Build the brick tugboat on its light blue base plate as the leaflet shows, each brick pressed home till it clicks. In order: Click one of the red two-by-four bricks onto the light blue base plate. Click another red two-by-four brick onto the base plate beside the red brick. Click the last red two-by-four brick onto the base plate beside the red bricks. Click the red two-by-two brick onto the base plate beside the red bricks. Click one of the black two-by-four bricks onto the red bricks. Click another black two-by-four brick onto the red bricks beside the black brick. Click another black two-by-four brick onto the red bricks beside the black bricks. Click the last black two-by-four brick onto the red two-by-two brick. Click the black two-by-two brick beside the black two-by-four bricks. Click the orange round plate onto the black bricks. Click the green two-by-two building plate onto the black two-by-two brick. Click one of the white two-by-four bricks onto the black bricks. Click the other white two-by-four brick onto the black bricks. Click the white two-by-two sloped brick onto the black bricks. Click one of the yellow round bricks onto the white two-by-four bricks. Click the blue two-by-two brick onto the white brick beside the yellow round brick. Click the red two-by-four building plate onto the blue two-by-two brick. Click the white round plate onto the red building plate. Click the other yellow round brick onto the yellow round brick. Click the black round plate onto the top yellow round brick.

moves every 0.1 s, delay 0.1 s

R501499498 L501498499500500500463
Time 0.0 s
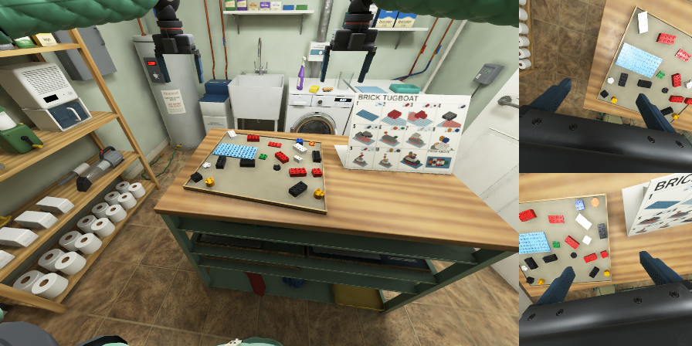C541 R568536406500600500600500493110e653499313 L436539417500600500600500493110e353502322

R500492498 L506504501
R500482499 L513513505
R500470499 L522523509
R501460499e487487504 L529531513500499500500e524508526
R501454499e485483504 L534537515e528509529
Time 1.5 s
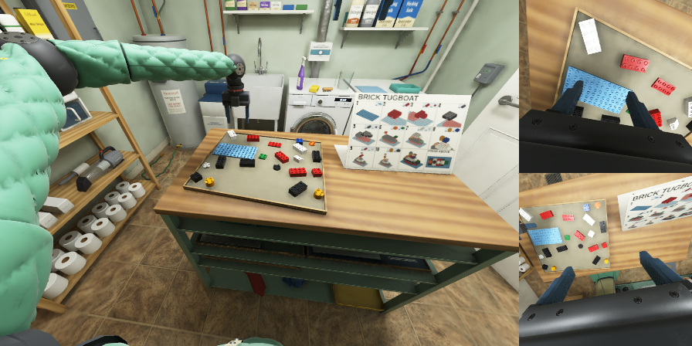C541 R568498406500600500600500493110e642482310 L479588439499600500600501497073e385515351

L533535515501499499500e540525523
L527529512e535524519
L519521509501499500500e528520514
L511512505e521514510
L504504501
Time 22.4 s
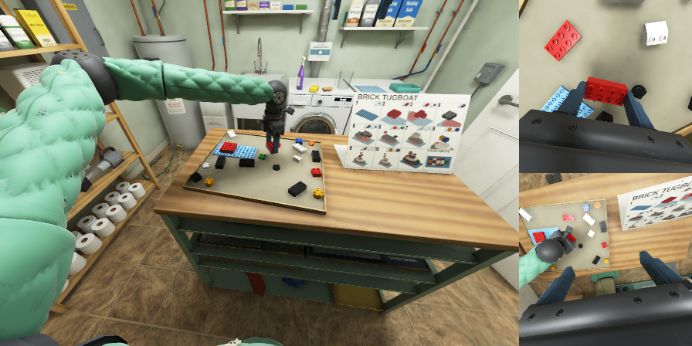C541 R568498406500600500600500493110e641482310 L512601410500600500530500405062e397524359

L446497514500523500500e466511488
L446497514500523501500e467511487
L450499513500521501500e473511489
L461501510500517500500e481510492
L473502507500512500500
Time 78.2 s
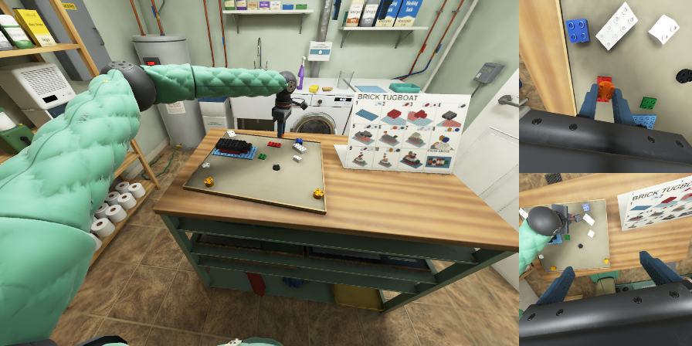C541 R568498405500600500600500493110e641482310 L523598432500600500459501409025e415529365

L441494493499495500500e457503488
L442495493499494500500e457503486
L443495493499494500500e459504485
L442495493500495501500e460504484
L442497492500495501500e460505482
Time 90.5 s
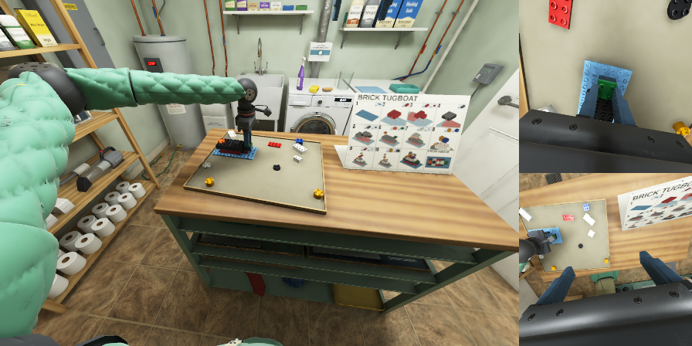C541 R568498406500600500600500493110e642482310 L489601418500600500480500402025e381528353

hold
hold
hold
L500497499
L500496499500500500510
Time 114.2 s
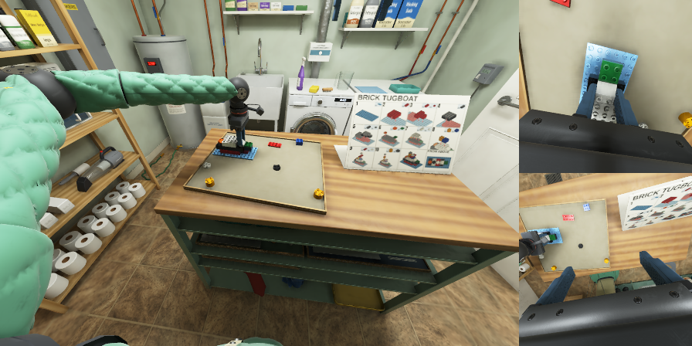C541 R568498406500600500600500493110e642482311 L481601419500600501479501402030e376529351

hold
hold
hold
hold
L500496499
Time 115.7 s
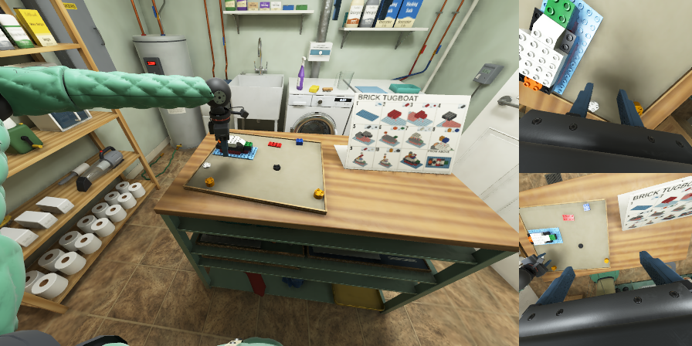C541 R568498406500600500600500493110e642482310 L468596390500600501518501402041e357525336

L477515451499482500500e473510477
L479514454500483500500e476511478
L483511463500486500500e480511482
L488508473499490500500e487508488
L494503487499495500500
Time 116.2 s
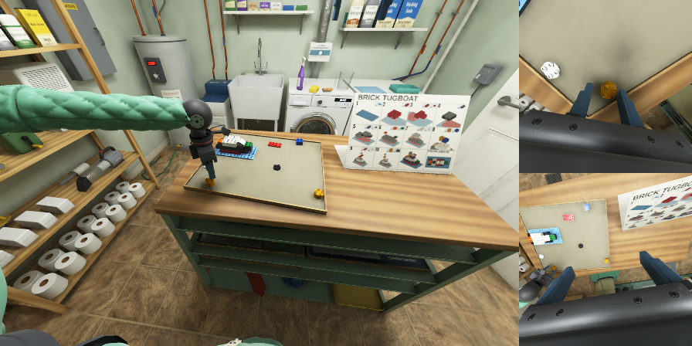C541 R568498406500600500600500493110e642482311 L457604369500600501546501411041e342529322

hold
L501498499
hold
hold
hold
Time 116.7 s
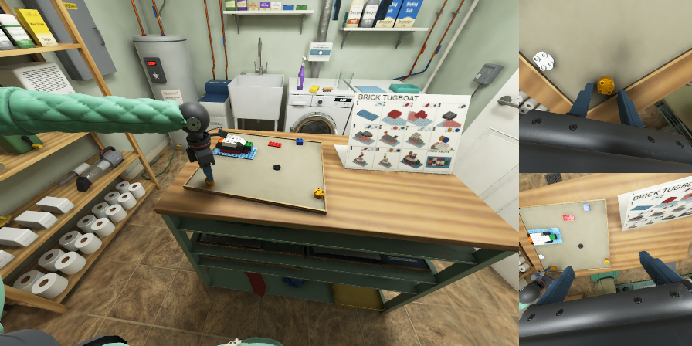C541 R568498406500600500600500493110e642482311 L456604366500600500548500412041e340530320

L500507498
L500514498
L500516498500499500500
L500512499
L501506499
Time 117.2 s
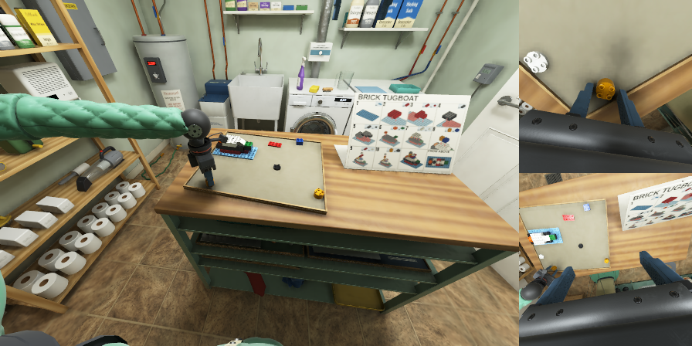C541 R568498406500600500600500493110e642482311 L456610366500600500549500413041e340532321

hold
L501498499
L500498499500500500460
hold
hold
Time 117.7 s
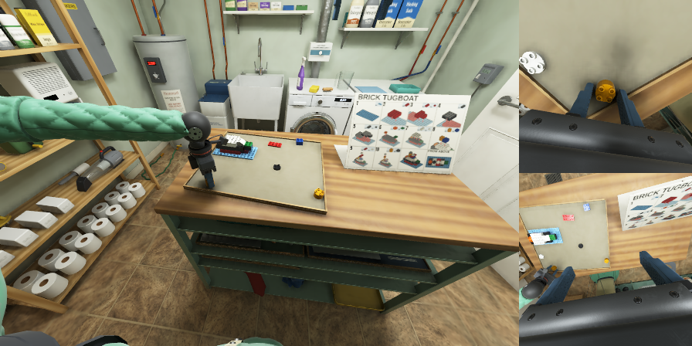C541 R568498406500600500600500493110e642482311 L456611366500600500549500413041e340533321

hold
L501497499
L501487500501502500500
L502476503501504500500e505491503
L504470517500509500500e510486508
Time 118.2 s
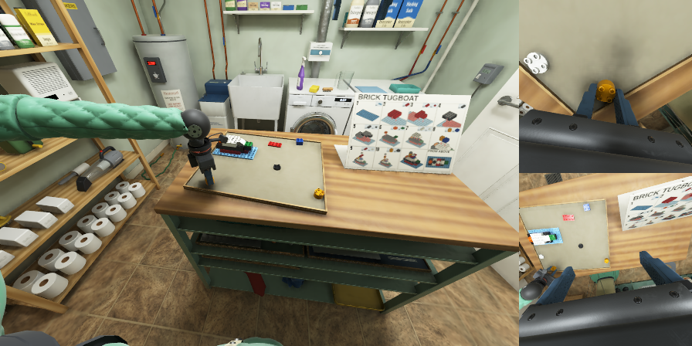C541 R568498406500600500600500493110e642482310 L456608366501600501547500412030e340532321

L507471533500514501500
L510476544500517501500
L511480549500518500500
L510483552500518500500e526495525
L509482551501518500500e528494525
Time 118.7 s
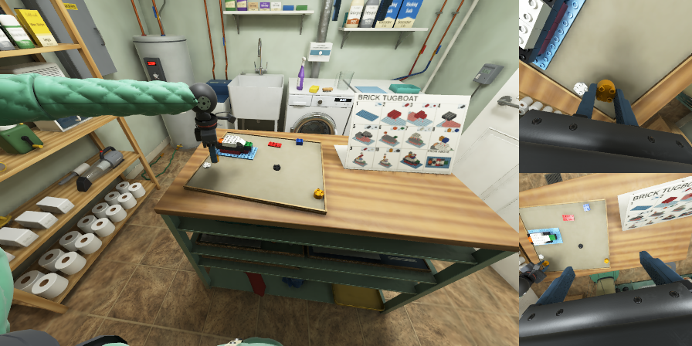C541 R568498406500600500600500493110e642482311 L459596386500600499522499403030e347527327

L510483551501519500500e530496526
L510486550501518500500e530500526
L510492550501517500500e532503527
L509497547501516500500e530506525
L507501538501513500500e527507522
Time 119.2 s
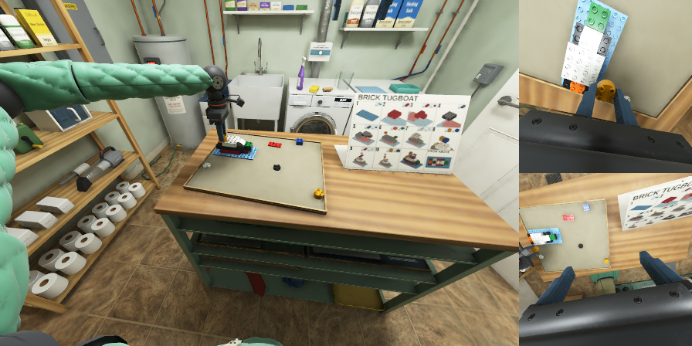C541 R568498406500600500600500493110e642482310 L464590413500600499491499400030e360525338

L505502526501509500500
L503501512501505500500
hold
L500499499
hold
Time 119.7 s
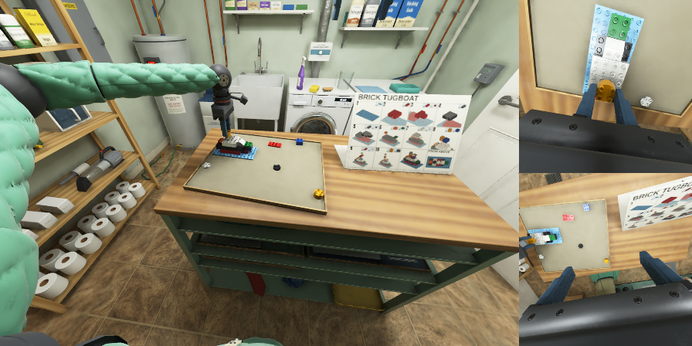C541 R568498405500600500600500493110e642482310 L466591422500600500479500402030e366526343

hold
hold
L500499499
L500499499
hold
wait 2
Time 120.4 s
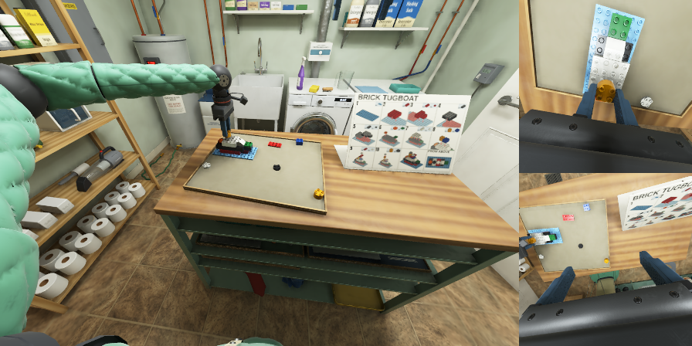C541 R568498406500600500600500493110e642482310 L466592422500600500479500402030e366526343

L499502499
L499505499
L499506499
L500505499501499500500
L500505499
L500505499
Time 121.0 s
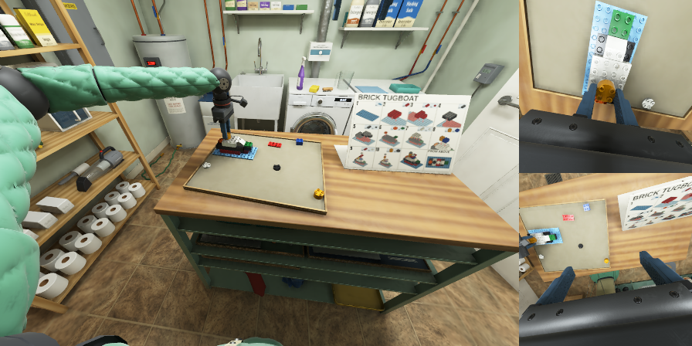C541 R568498406500600500600500493110e642482310 L465594422500600500480500402030e366528343

L500507499
L500508499
hold
hold
hold
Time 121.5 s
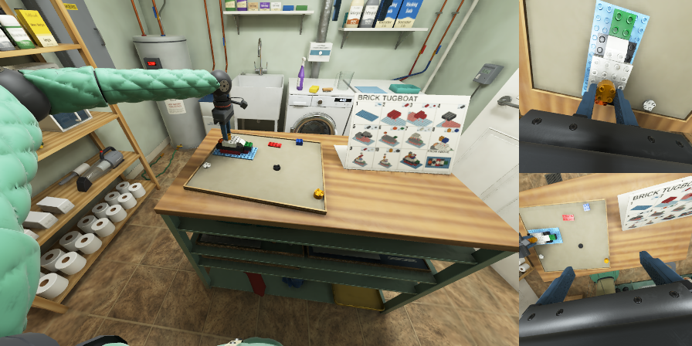C541 R568498406500600500600500493110e642482311 L465595423500600501480501402030e366528344

L500503498
L500500498500500500511
hold
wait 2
L500495499
L500484499e508494504
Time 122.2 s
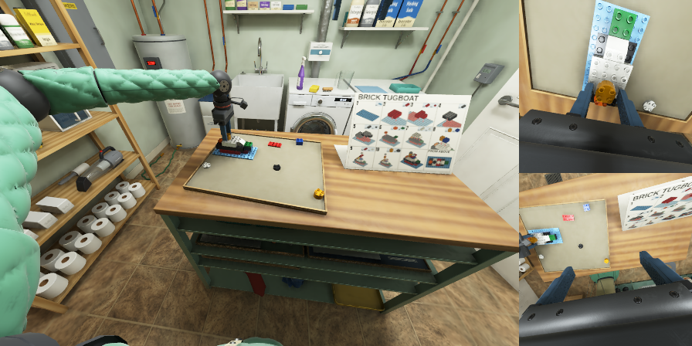C541 R568498406500600500600500493110e642482310 L465596422500600500480501402041e366528343

L504475500
L523476503500499500500
L543487507e541496525
L557499509500499501500e551500530
L559506510500498500500e554504530
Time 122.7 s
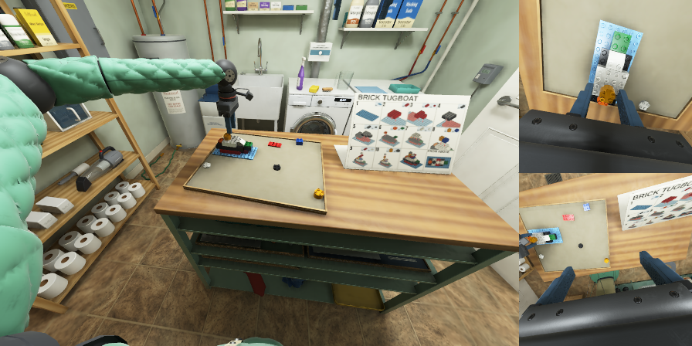C541 R568498406500600500600500493110e642482310 L474588424500600500481500402041e373524347

L557510509500498500500e554508528
L556511509500498500500e555509526
L555511509e555510523
L556512509501498499500e557513522
L555512509e557514519
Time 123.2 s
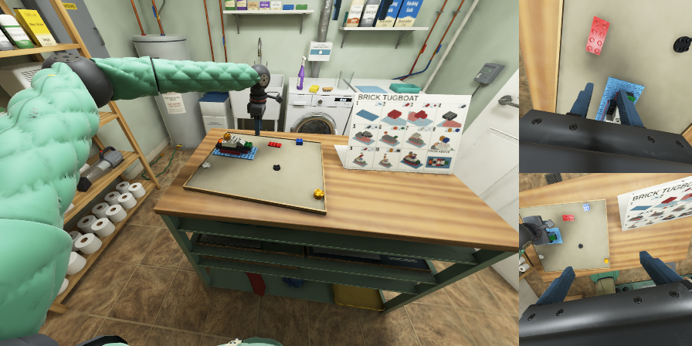C541 R568498405500600500600500493110e642482310 L503593430500600499484499401041e398525359

L555512509501498500500e559515517
L557512509e563516515
L556512509500498500500e563518512
L553512509500498499500e561519509
L549511509501498499500e560519507
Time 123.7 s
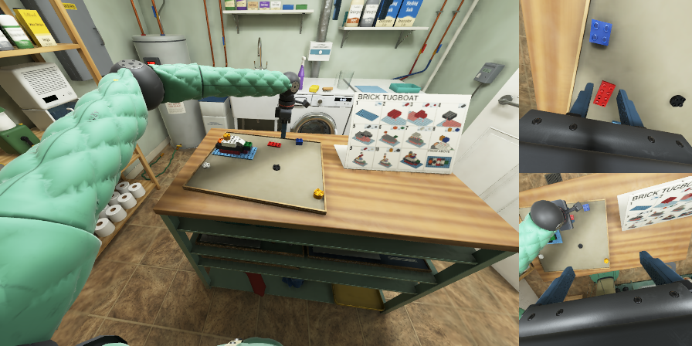C541 R568498405500600500600500493110e641482310 L532600435499600499487499401041e426529367

L539508507
L528505504
L513501502
hold
L498498500
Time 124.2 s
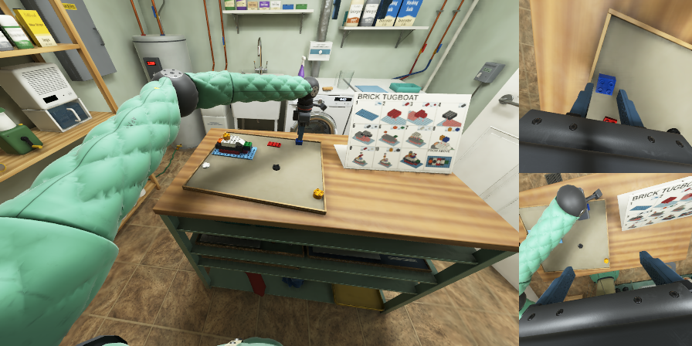C541 R567498405500600500600500493110e641482310 L550605439500600500489500401041e445534369

hold
hold
hold
hold
L497498499
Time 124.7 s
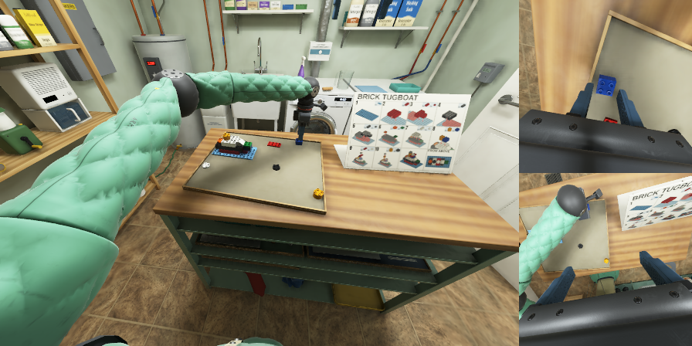C541 R567498405500600500600500493110e641482310 L550605439500600500489500401041e445534369

hold
hold
hold
hold
L499506499500499500500
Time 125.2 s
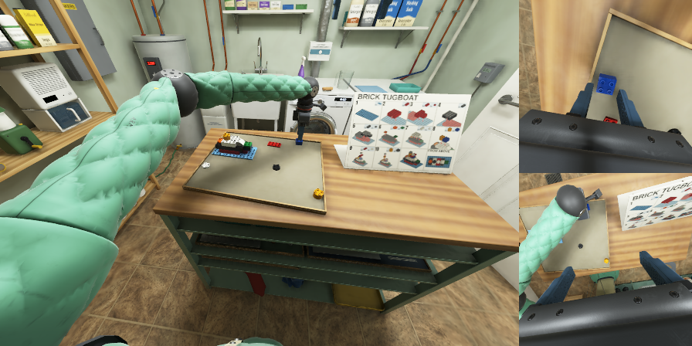C541 R567498405500600500600500493110e641482310 L550605439500600500489500401041e444534369

L499514499
L499516499
L499511499
L499505499e511508501
hold
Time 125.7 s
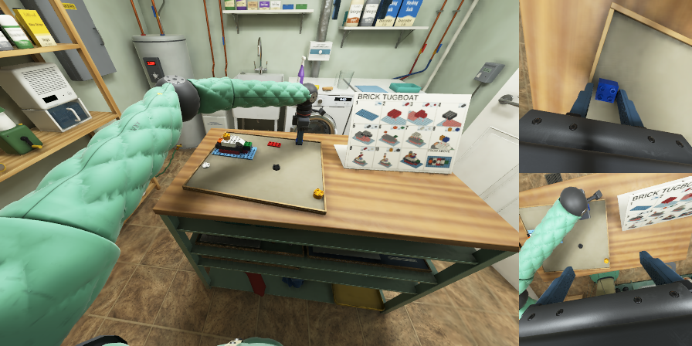C541 R567498405500600500600500493110e641482310 L550611439500600500490500401041e445537369

hold
L499498498500500500460
hold
hold
hold
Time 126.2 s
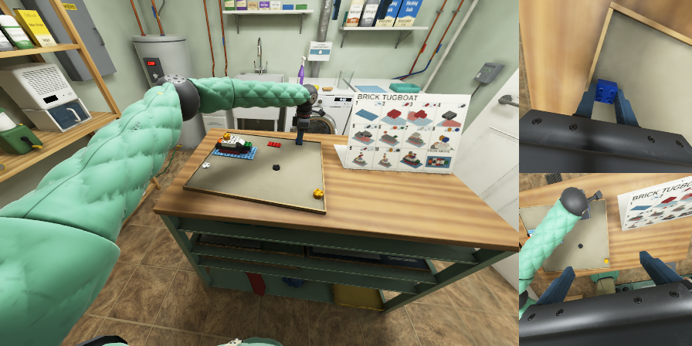C541 R567498405500600500600500493110e641482310 L550611439500600500490500401031e445537369

L498496499
L498486499
L494476498
L481471494500501500500
L465472491500502500500e471490498
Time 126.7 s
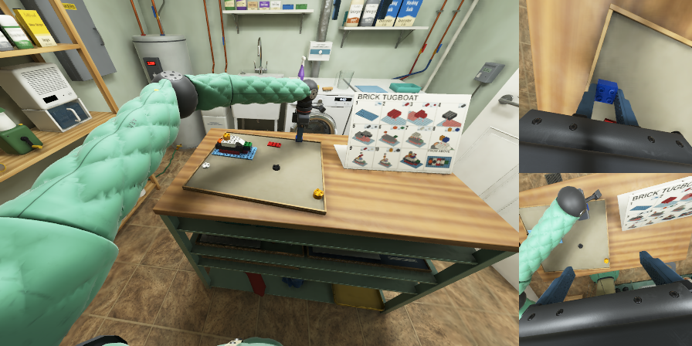C541 R567498405500600500600500493110e641482310 L548605438500600500490500401030e444535369

L453479489e459490496
L448483488500502500500e455493495
L448486487499502500500e456497494
L447486487499502500500e456496492
L447486487499502500500
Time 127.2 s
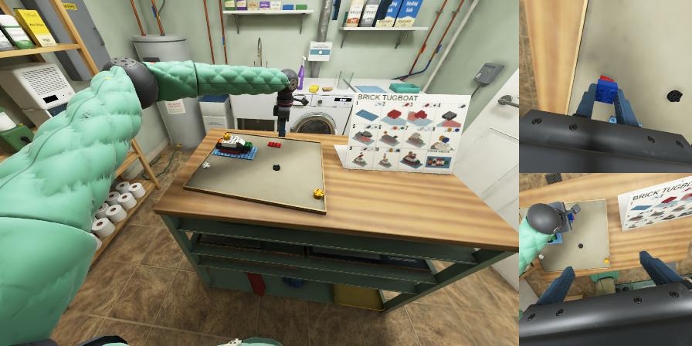C541 R568498405500600500600500493110e641482310 L525596433500600501486501401030e420527366

L448486487499502500500
L447485487500502500500e457498487
L446486486500502500500e458496485
L447486486499502500500
L448487487499502500500
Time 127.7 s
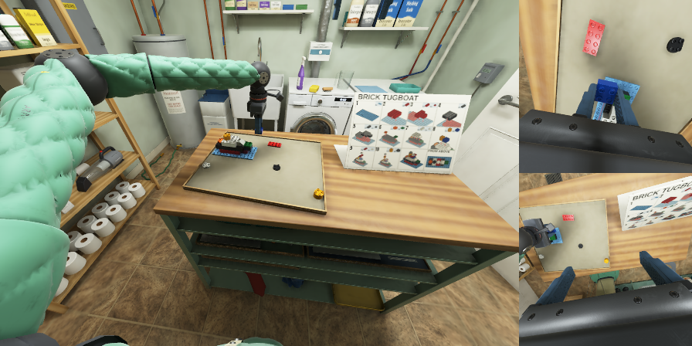C541 R568498405500600500600500493110e642482310 L498590426500600501482501402030e394523358

L450489488500502501500e463503483
L454493489500502501500e468502484
L462497491e475504487
L473500493499501500500e484506492
L487500496
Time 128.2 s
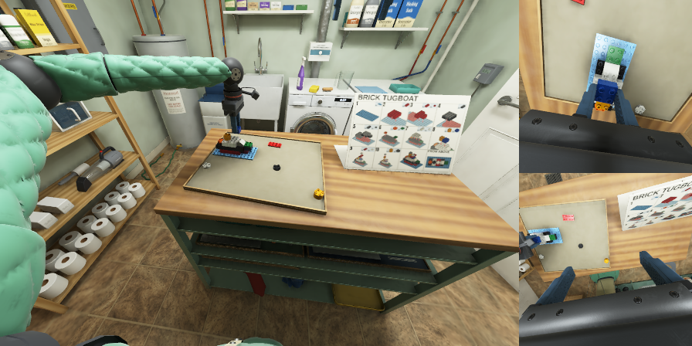C541 R568498406500600500600500493110e642482310 L476587421500600500480500402030e374522347

L496498498
hold
hold
hold
hold
hold
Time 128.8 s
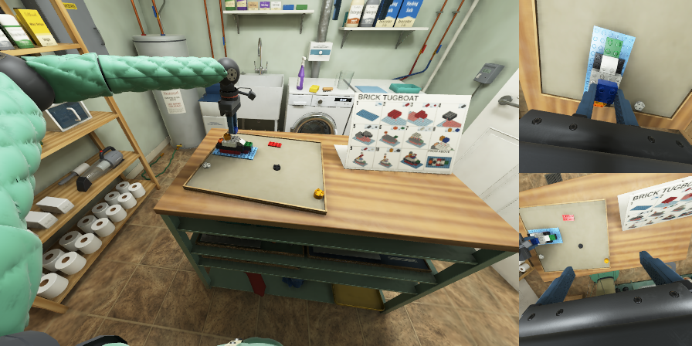C541 R568498406500600500600500493110e642482310 L473587420500600500479500402030e371523346

hold
L501498499
hold
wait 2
L500505498
L500511498
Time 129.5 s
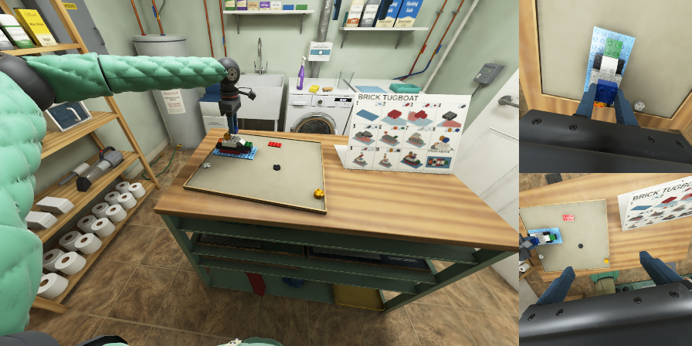C541 R568498406500600500600500493110e642482310 L474587420500600500479500402030e371523346

L500512499
L500509500
L499508499
L498507499
L498506499
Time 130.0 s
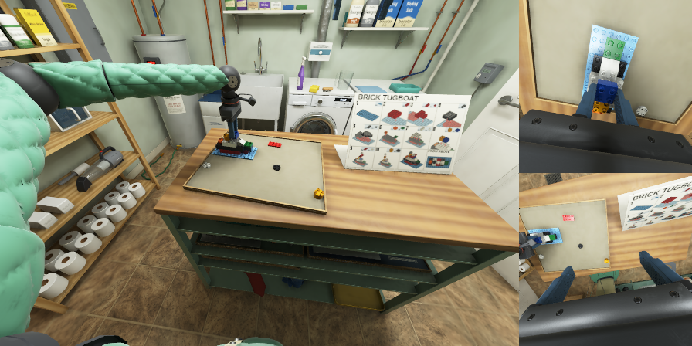C541 R568498406500600500600500493110e642482310 L473593420500600500479500402030e371526346

L500505499
L500506499
L500505499
L500506499
L500507499
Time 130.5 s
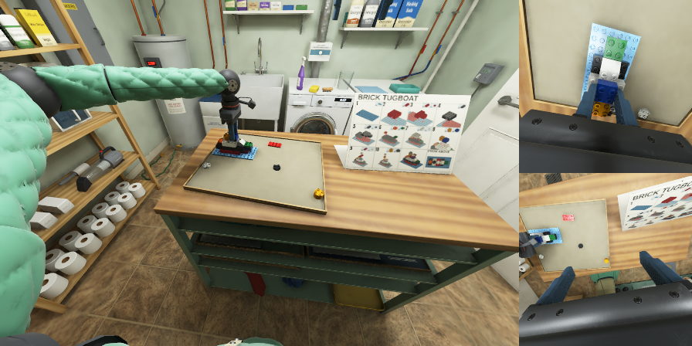C541 R568498406500600500600500493110e642482310 L473595421500600500479500402030e371527347

L499506499
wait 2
L499502499
L500500499500500500511e505500503
L500499499
hold
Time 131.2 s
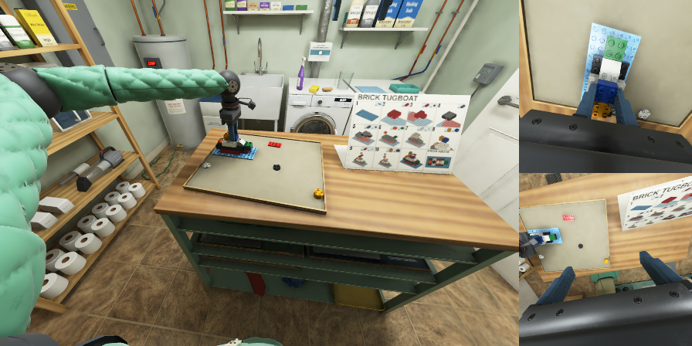C541 R568498406500600500600500493110e642482310 L473596421500600500479500402030e371527347

hold
L500496498
L500486498
L503476499500496500500
L517476504500483500500
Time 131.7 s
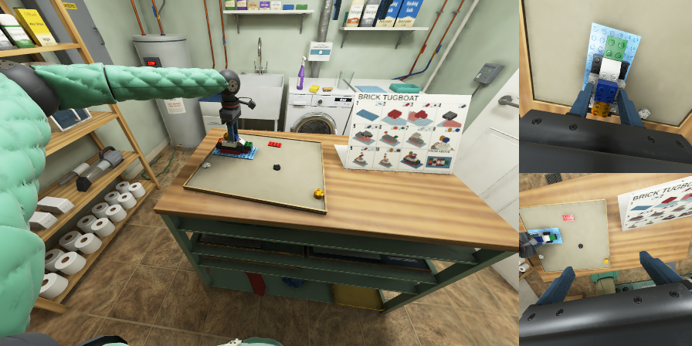C541 R568498406500600500600500493110e642482310 L473594420500600500479500402041e371526346

L532484509500470500520e535491518
L543495512500464500500e544493522
L547502512501461500500e547497523
L544511512501462500500e547504523
L543515511500461500500e548506522
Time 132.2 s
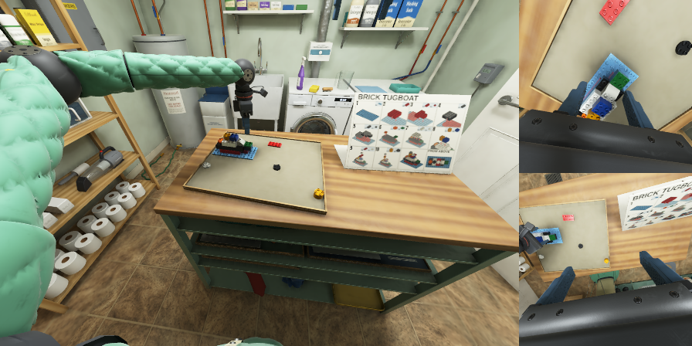C541 R568498406500600500600500493110e642482310 L489588425500600500528500404061e385521353

L541520511500462500500e547509520
L540522510501462500500e546511518
L538522510501463500500e546513517
L536519510501465499500e544514515
L529516508500471499500e538513512
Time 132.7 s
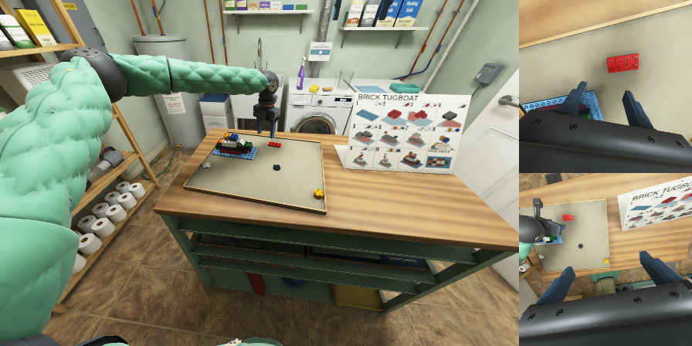C541 R568498405500600500600500493110e642482310 L510599432499600500582500443061e407522362

L520512505500479499500
L510505502501489500500
hold
hold
hold
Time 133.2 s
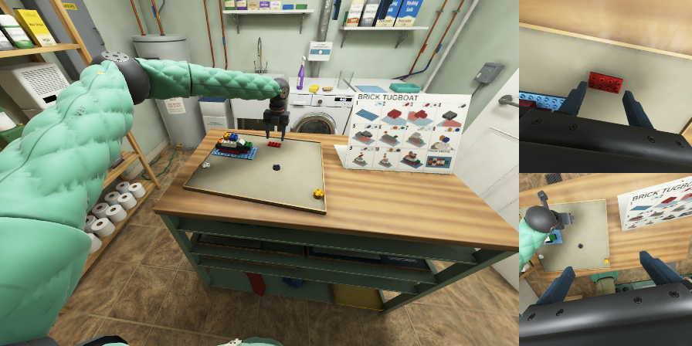C541 R568498405500600500600500493110e641482310 L520605434500600500596501473061e416524364

hold
hold
L498499500
hold
hold
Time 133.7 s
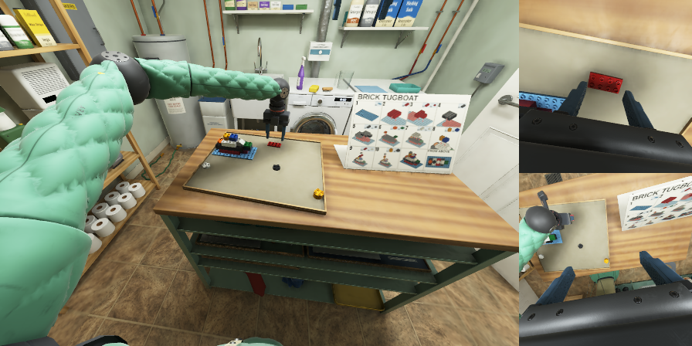C541 R568498405500600500600500493110e641482310 L520605435500600500596500472061e416524364

hold
hold
L499507499
L499516499
L499519499
L499512499500500499460
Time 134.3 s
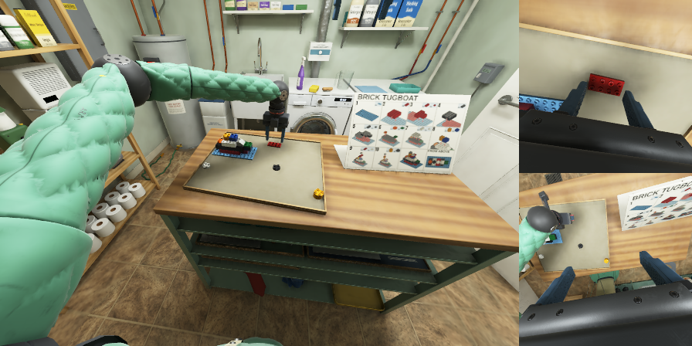C541 R568498405500600500600500493110e641482310 L520608435500600500596501472061e416527365

L499507498500500499460
L499501498500500500460
L499499498500500500490
L499497499500501500490
L498488499500503500490e506500501
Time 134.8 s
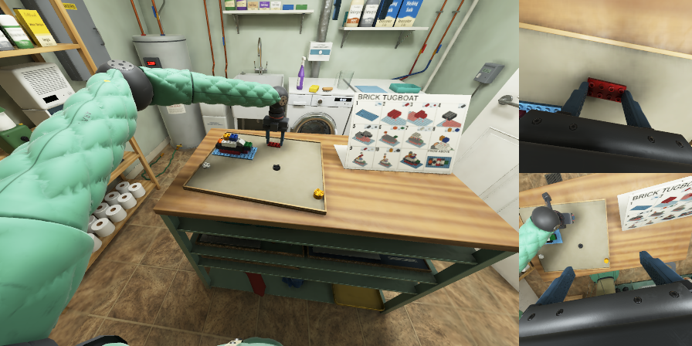C541 R568498405500600500600500493110e642482310 L520612435500600500596500472057e416529365

L496476498500507500500e503494499
L485467495500518500500e490492496
L473466491500529500500e478495494
L462467489500536500500e468495491
L459472487499538500500e468499491
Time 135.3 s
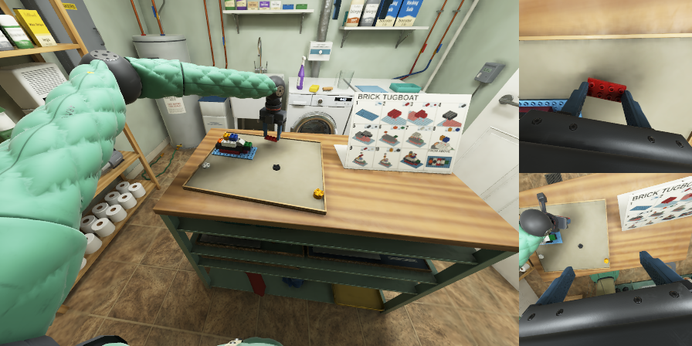C541 R568498405500600500600500493110e641482310 L514601433500600501586500449057e409523362

L458474488499538500500e466500489
L458476487499537500500e466502488
L456479486500538500500e465503487
L454483486500538500500e464505486
L454490486500537500500e464508485
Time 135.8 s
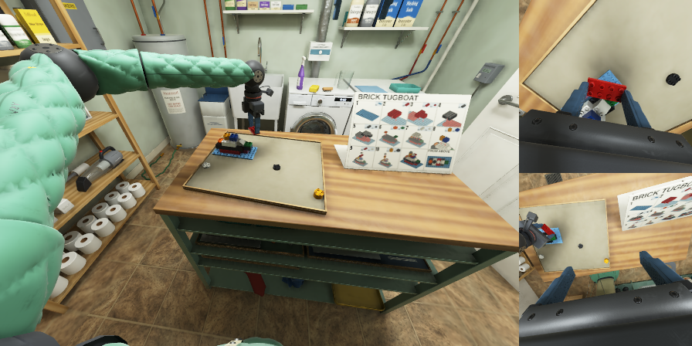C541 R568498406500600500600500493110e642482310 L493588427500600500535500406057e389520355

L457498486500533501500e469512487
L465502489500527501500e476513490
L475502492500520500500e485510494
L488501495499511500500
hold
